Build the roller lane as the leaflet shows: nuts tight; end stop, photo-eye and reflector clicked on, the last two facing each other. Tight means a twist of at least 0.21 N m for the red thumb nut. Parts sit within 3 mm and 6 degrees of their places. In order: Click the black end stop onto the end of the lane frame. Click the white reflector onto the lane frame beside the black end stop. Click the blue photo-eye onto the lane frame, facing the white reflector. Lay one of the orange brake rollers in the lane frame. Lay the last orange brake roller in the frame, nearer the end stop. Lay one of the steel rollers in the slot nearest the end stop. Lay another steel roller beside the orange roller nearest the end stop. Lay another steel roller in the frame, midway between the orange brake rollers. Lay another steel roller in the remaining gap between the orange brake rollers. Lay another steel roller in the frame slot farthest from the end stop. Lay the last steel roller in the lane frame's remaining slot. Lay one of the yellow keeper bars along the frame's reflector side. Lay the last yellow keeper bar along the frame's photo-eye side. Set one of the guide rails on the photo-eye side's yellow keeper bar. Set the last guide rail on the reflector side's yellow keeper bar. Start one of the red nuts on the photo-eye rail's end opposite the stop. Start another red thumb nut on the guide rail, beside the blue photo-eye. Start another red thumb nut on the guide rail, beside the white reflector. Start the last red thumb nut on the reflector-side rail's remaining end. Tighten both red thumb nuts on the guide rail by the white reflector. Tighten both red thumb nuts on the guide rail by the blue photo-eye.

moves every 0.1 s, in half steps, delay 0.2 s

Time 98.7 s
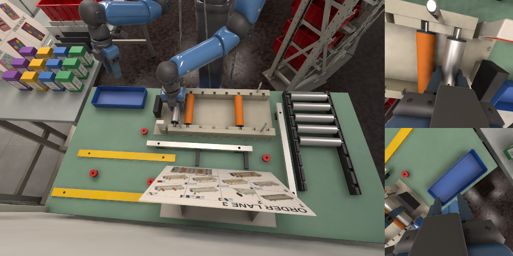C565 R408639381488598483418500558040e459610452 L472673355500600500400500508035e537607401

L500510500
L500502500
hold
hold
L500500500500500500514
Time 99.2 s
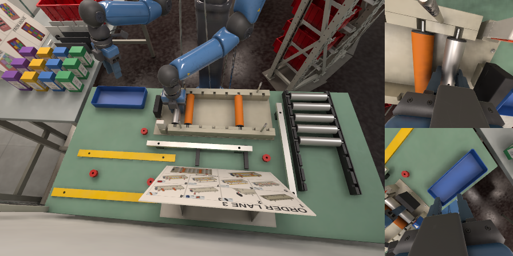C565 R408639381488598483418500558040e459610452 L472676355500600500400500508035e537607401

L501500499500500500512
hold
hold
hold
hold
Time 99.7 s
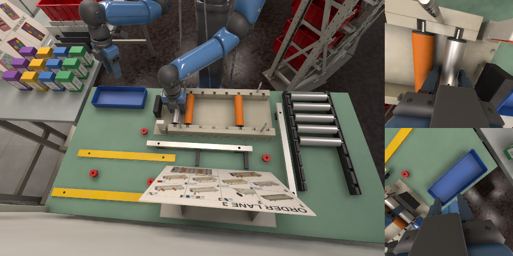C565 R408639381488598483418500558040e459610452 L472676355500600500400500508047e537607401

hold
hold
L500470500
L504440499500502500500
L534424490500510500500
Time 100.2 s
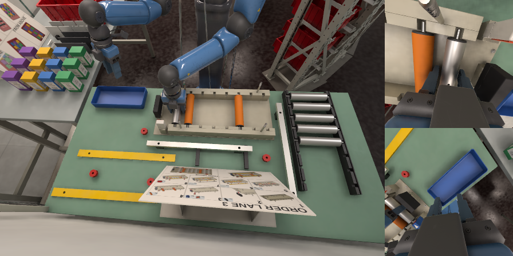C565 R408639381488598483418500558040e459610452 L472673355500600500400500508047e537607401

L571420480500520500500
L601438471500530500500
L623460465501538499500
L632474462500542497500
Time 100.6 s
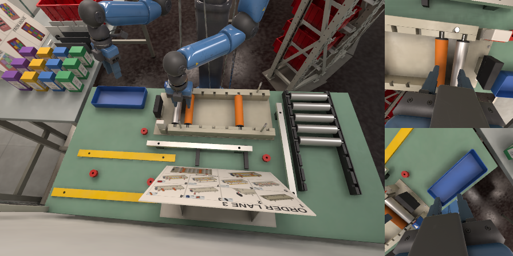C565 R408639381488598483418500558040e459610452 L489657350499600500403499526047e545609404

L633480461499542499500
L634482459499540499500
L634486459500540497500
L633490461500542497500
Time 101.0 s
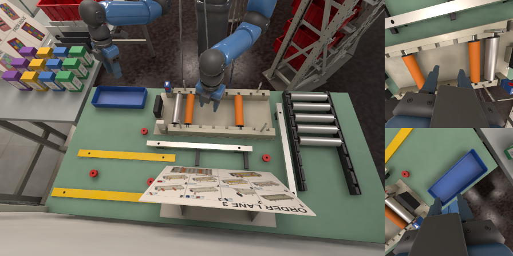C565 R409639381488598483418500558040e459610452 L515652343499600500414499551047e555610411

L634492459500542497500
L634494459499542499500
L634496459499542499500
L636498461499542496500
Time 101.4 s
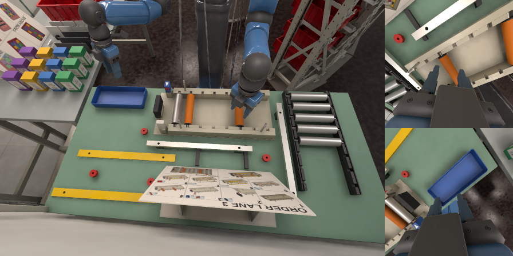C565 R408639381488598483418500558040e459610452 L544650334498600500435499576047e556610411

L636500458499542496500
L636504458500542497500
L634508459499540499500
L636510461499540499500
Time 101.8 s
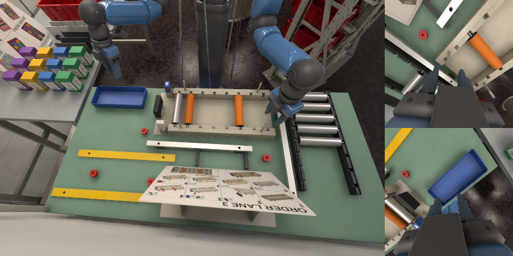C565 R408639381488598483418500558040e459610452 L574650326499600500462499592047e559609402

L636512461500542497500
L634520459500542497500
L624532463499538499500
L594544472499528499500
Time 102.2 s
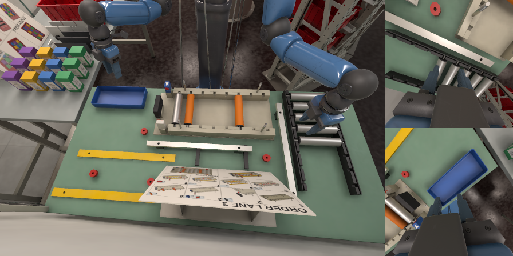C565 R408639381488598483418500558040e459610452 L604654317499600500492499600047e570605388

L559550484497518497500
L529538493499510496500
L507522499
L500508500
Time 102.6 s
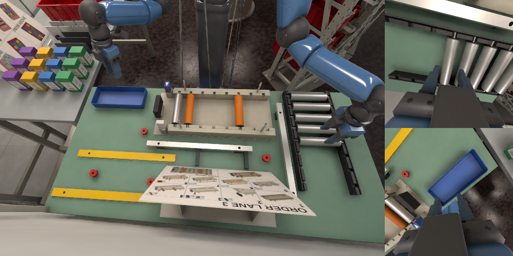C565 R409639380488598483418500558040e459610452 L618663313499600500508500600047e577602382

hold
hold
hold
L500520500
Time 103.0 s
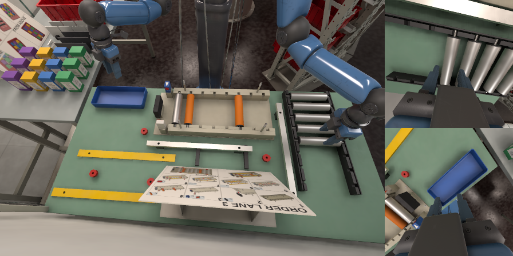C565 R408639381488598483418500558040e459610452 L618664313500600500508500600047e577602382

L499540501
L499548501
L500548500
L500544500499500501500
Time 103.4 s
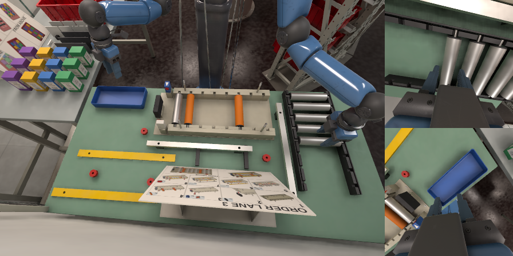C565 R408639381488598483418500558040e459610452 L618672313500600500508500600047e577601381

L500536500
L501520501500500500500
hold
hold
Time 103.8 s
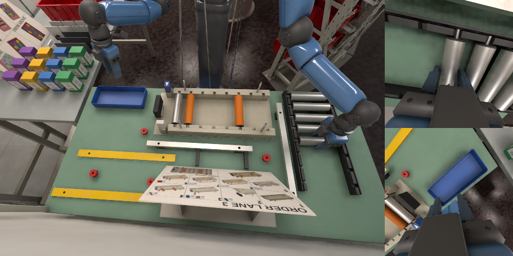C565 R409639381488598483418500558040e459610452 L618680313500600500508500600047e578601380

hold
hold
hold
L500500500500500500478
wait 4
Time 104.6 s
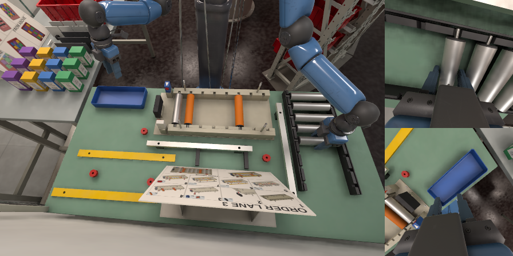C565 R408639381488598483418500558040e459610452 L618680314500600500508500600047e578601380

hold
hold
hold
L500472503
L496442504500498500500
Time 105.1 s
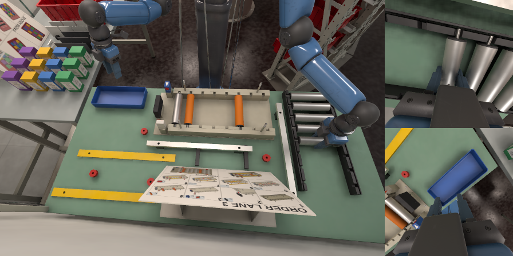C565 R408639381488598483418500558040e459610452 L618680313500600500508500600035e578601380

L478416509499492501500
L453402517500482503500
L421414527498470504500
L393436534498460507500
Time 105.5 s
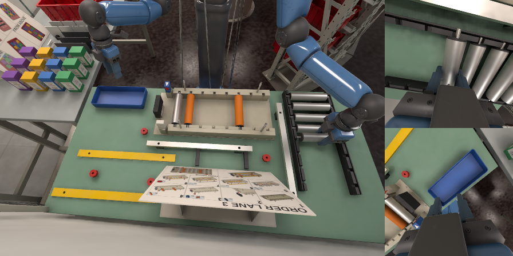C565 R409639380488598483418500558040e459610452 L615666315499600499503501600035e574604385

L380452541500456508500
L375460542501454507500
L375470542500454506500
L374478544500452506500
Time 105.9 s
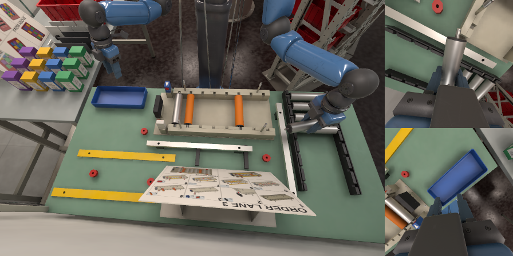C565 R408639381488598483418500558040e459610452 L591652322496600497473502596035e563609399

L372486545501452504500
L372494545503452503500
L372500545503452503500
L372506545503450503500
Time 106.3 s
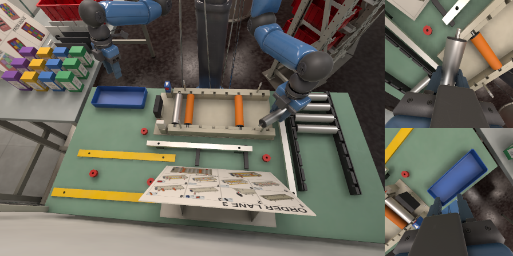C565 R408639381488598483418500558040e459610452 L563648332496600496440501580035e557610412

L374512544503450503500
L375516545504452502500
L375520545506452500500
L375524545506452500500
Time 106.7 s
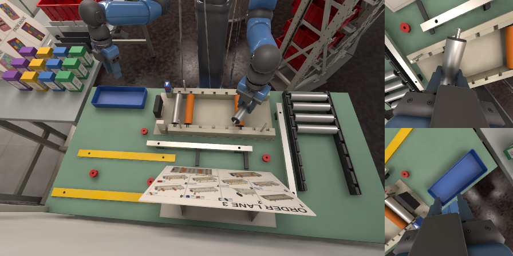C565 R408639381488598483418500558040e459610452 L532650342497600496412499548035e558610418

L378534542504454499500
L387546540504458499500
L420554528503470500500
L457556515501484501500
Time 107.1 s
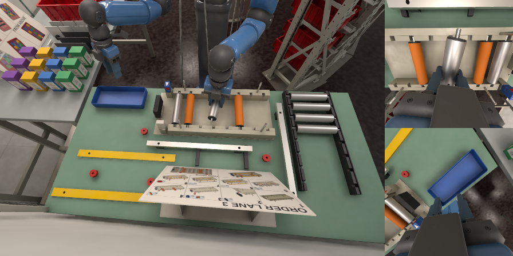C565 R408639381488598483418500558040e459610452 L509657351500600499402500519035e556610413

L481540506
L494520503500498503500
L499508501
L500502500
